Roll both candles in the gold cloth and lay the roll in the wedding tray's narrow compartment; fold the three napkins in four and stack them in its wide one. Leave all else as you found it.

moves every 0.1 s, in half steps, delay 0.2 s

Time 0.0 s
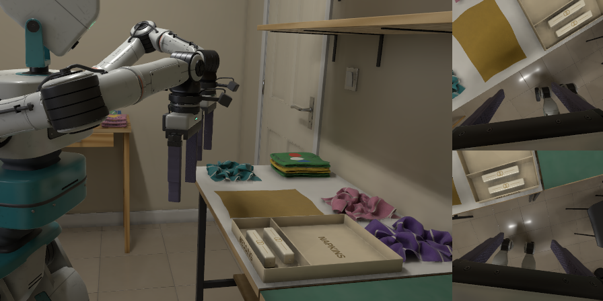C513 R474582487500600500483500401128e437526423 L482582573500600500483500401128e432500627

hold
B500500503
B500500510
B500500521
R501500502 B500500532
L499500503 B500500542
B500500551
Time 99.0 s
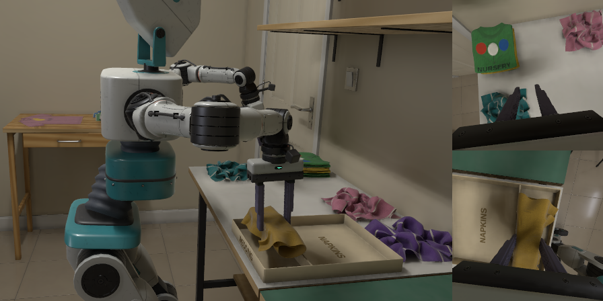C513 R530612514507600501403507478058e490537447 L536594661533594507521500402040e454533702

R507500501505500481500
R507500501505500481500
R508500503505500482500
R503506501503500488500
R500514500501500493500
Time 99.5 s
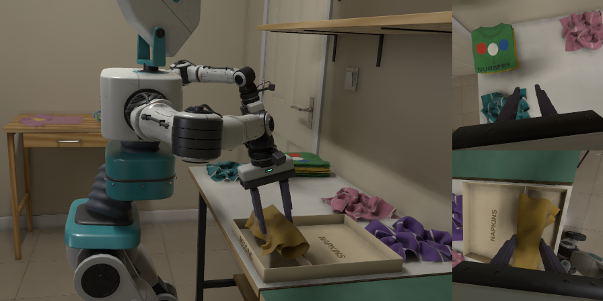C513 R532613514526596505406526479058e483541442 L536594661533594507521500402040e454533702

R500518500
R500518500501500497500
R500518500
R497516499501500497500
R493512499
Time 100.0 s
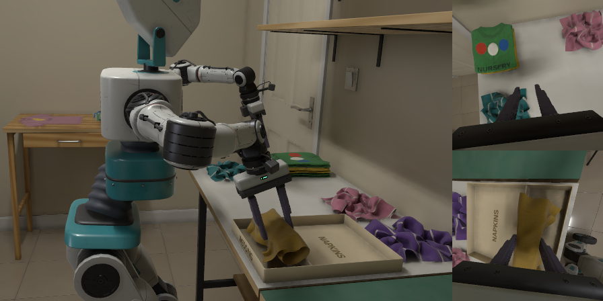C513 R532617514533594507408533480058e480544441 L536594661533594507521500402040e454533702

R486506497500500500500
R486504497499500503500
R488504497500500504500
R486504497499500507500
R483504496498500510500
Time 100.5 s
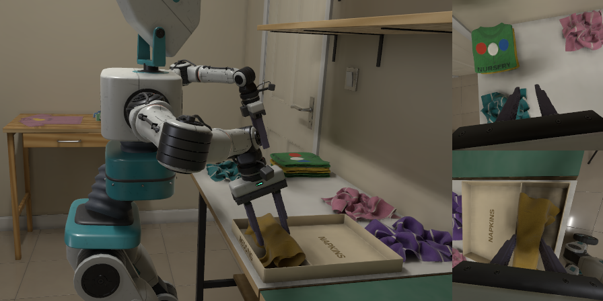C513 R530620514533594507408534480058e478545441 L536594661533594507521500402040e454533702

R484506498497500512500
R486506497497500514500
R490506498496500517500
R493506499496500517500
R493508499496500517500
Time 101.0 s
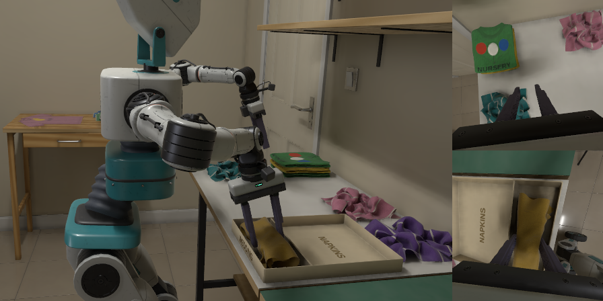C513 R526622513523597505405524479058e480544441 L536594661533594507521500402040e454533702

R493508499496500517500
R497506499496500515500
R503504501497500512500
R503504501498500510500
R503504501498500510500
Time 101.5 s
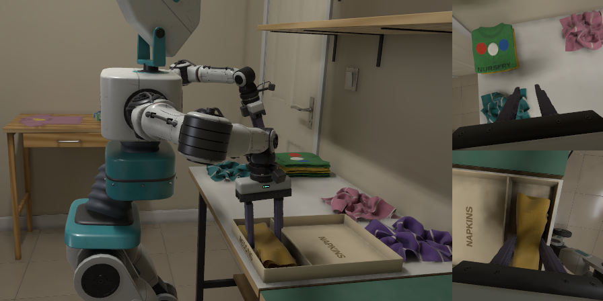C513 R524624512507600502403508479058e488542445 L536594661533594507521500402040e454533702

hold
R500500500
hold
hold
R502504499498498501500
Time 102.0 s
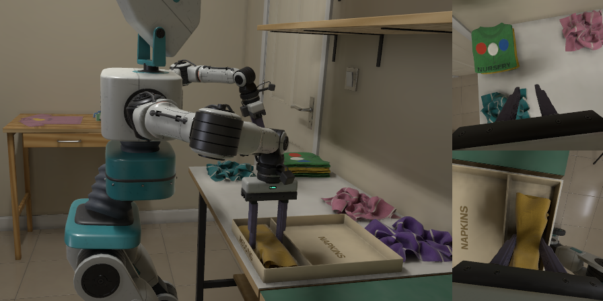C513 R525625513500600500402501479058e491540447 L536594661533594507521500402040e454533702

R502506499498498501508
hold
R501506497500500500511
hold
R500500500
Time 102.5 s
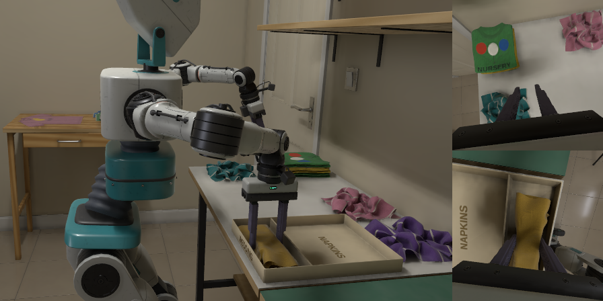C513 R525625513500600500402500478059e492540447 L536594661533594507521500402040e454533702

hold
hold
hold
R500496500
R500484500
R500474500
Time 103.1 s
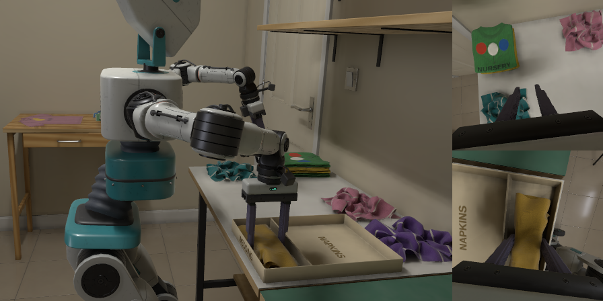C513 R525625512500600500402500478069e492540447 L536594661533594507521500402040e454533702

R500468500
R500468500
R500468500
R501468502500498500495e498486501
R510466513498486496500
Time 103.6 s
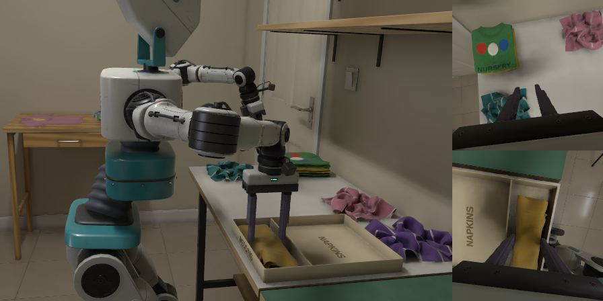C513 R525619512500600500402500478069e491539447 L536594661533594507521500402040e454533702

R519466524499472492490
R524466531499466492500
R524466531500466491495
R524466531500466491500
R524466531500466491496
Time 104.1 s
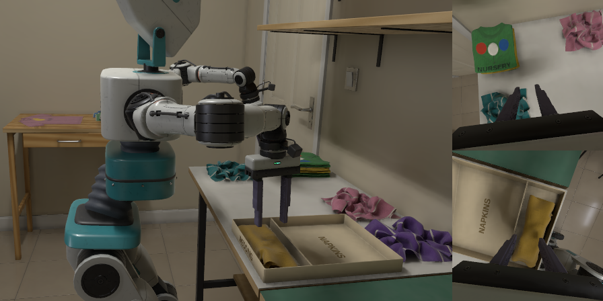C513 R529610517505600500408504462059e494535449 L536594661533594507521500402040e454534702

R524466531500466489500
R524468529500470491500
R514480518500482496500
R505494507499492498500
hold
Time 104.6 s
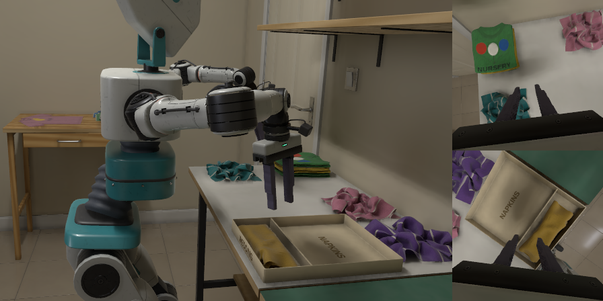C513 R536600526513599503426512434050e499530454 L536594661533594507521500402040e454534702

hold
R520504520498488496497e516486517 L517508484
R541506539497476493500 L534514468500500500497
R551508548495470493500 L542518462
R549508548495468493500 L542518462
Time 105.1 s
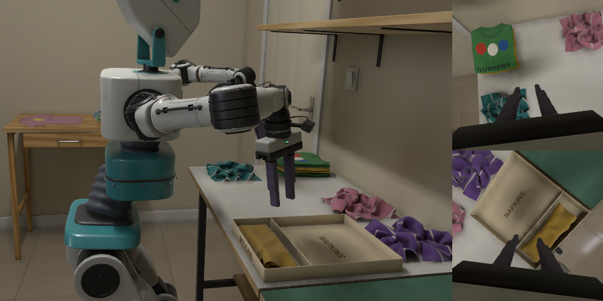C513 R537600527515599503430512430050e501529456 L537594660533594507521500402040e456534702

R547506547496468491494 L540518461
R547506547496470491491 L541516463
R549508548497470493500 L541516463
R549506548497468493500 L541518463
R547506547496468491500e526496541 L540518461e541500465
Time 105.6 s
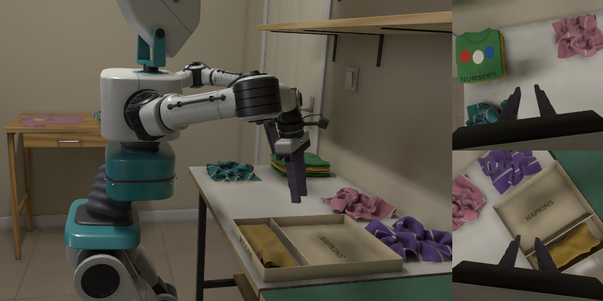C513 R551602540520598503454512412039e512526468 L549599650533594507521500402037e470534694

R549508547496470491496e525498543 L540518461499500498497
R553514547497472493500e525500548 L546520460
R561518545494472492500e527508552 L552524458
R564518546494472492500 L553524455
R564520546494472492497 L553526455502500499497
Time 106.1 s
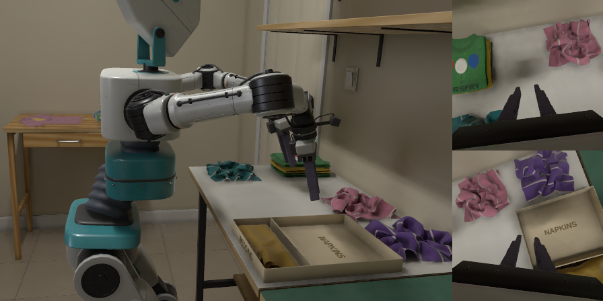C513 R566605555526596506484510402034e521526484 L562605638533594507521500402035e484536681

R563520545494474492500 L553526455
R563520545494474492500 L553524457
R564518546493472490500 L553524457
R558518543493474490500 L550524459
R535510526496484495500 L530516474
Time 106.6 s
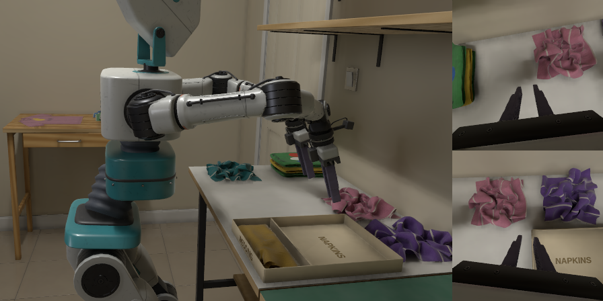C513 R582610566530595507508504400032e526531497 L575611627533594508522501402031e494540668

R513502510
L500498500
hold
R501502497500500500497
R504510500497490503497
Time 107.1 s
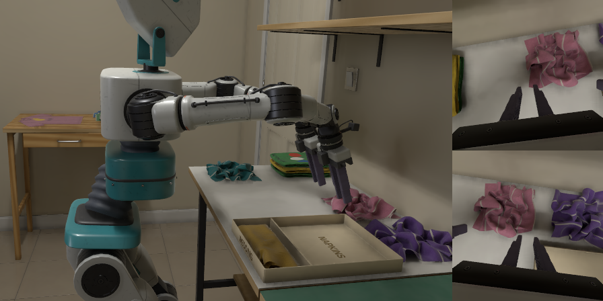C513 R590612572533594507521500402031e528534505 L582615621533594508521501402031e498543659

R507520501497482508500
R508524503497478512500
R510524502495476513500
R508524503494476511500
R508524503496478511500
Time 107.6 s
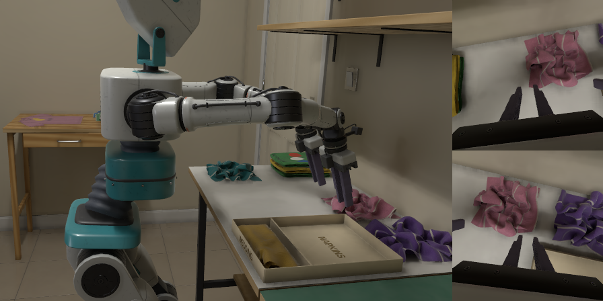C513 R591616572525596509534500406029e529539509 L582615621533594508521501402031e498543659

R504522500
R503520501499496503500
R502522499
R500522500
R500520500
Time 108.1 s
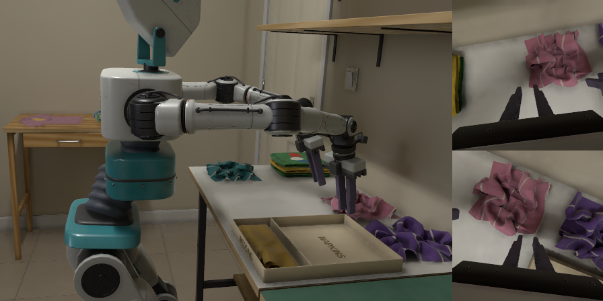C513 R593622573517598509546500411028e530544514 L582615621533594508521501402031e498543659

R500520500
R506512504
R511504506
R514500507
R516500506
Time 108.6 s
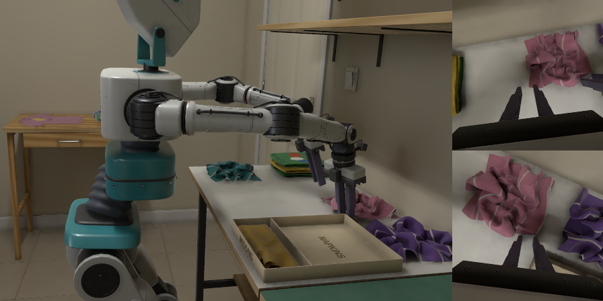C513 R593627573517598509546500411028e530546516 L582615621533594508521501402031e498543659

R515500509
R515500509
R515500509
R516500506
hold
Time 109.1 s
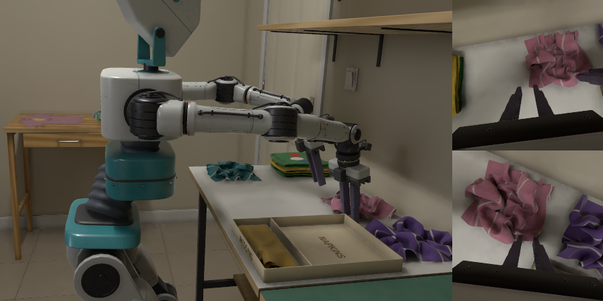C513 R597627575517598509546500411028e529548522 L582615621533594508521501402031e498543659

R503500501
hold
hold
R501496502502508499500
R503494501503514501500
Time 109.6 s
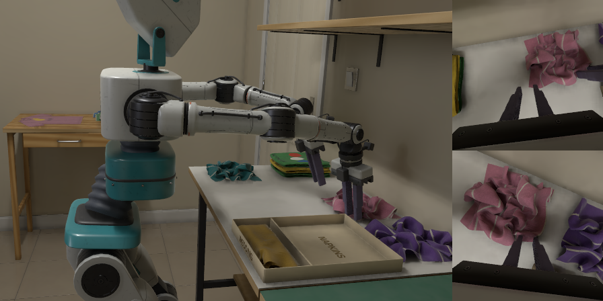C513 R599627576517598509546500411028e529549524 L582615621533594508521501402031e498543659

R504496500
R506500504
R508502503
R508500503
R505500502500502500500
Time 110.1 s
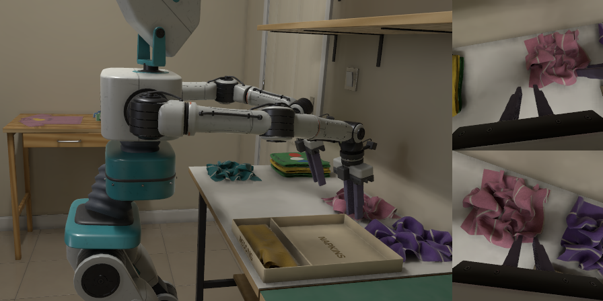C513 R600626577517598509540501408028e529549526 L582615621533594508521501402031e498543659

hold
hold
hold
R503500503500498500500
R504500505
R502504506
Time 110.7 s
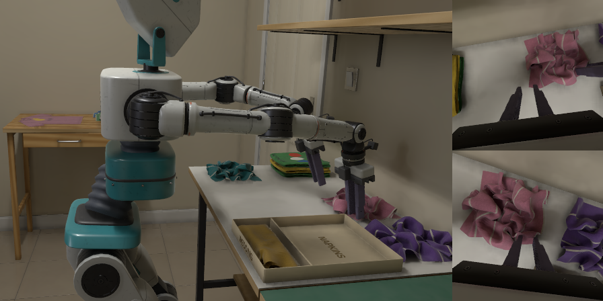C513 R601626577517598509539501408028e528549529 L582615621533594508521501402031e498543659

R501506502
hold
hold
hold
hold
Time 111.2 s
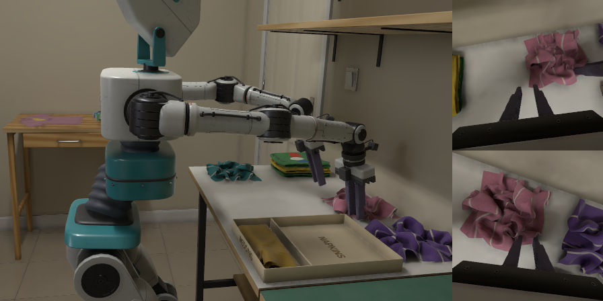C513 R602627578517598509540501408028e528550531 L582615621533594508521501402031e498543659

R502504499
R503506501
R501508502
R500510500
R500510500498500501500
hold
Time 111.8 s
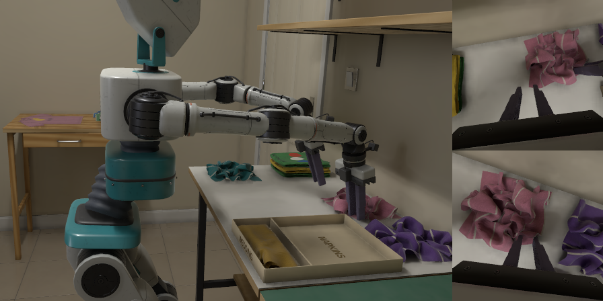C513 R602628578517598509540502408028e527551532 L581614621533594508521501402031e498543659

hold
R497510499
R495510498
R491510495
R489510494
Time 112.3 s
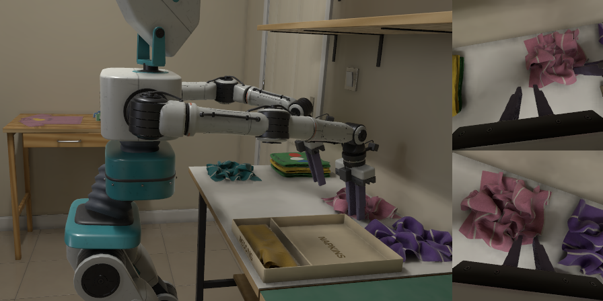C513 R602628578517598509540501408028e527551533 L581615621533594508521501402031e498543659

R491510493
R491510493
R491510493
R491510493
R491510493498500501494
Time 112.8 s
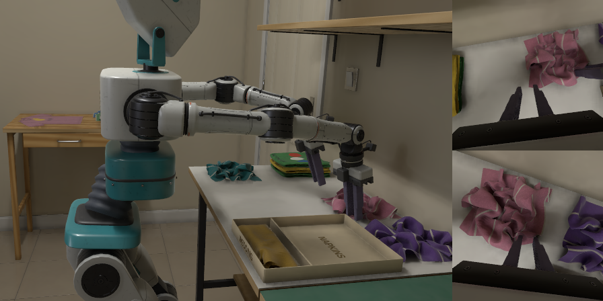C513 R600628577517598509540501408029e528550527 L581615621533594508521501402031e498543659

R494512496
hold
R497510497
hold
hold
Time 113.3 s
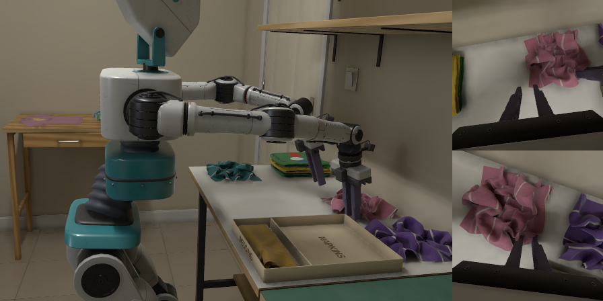C513 R599628577517598509540501408023e529549524 L581615621533594508521501402031e498543659

R498512496498500501496
hold
hold
hold
R500512496498500501494
hold
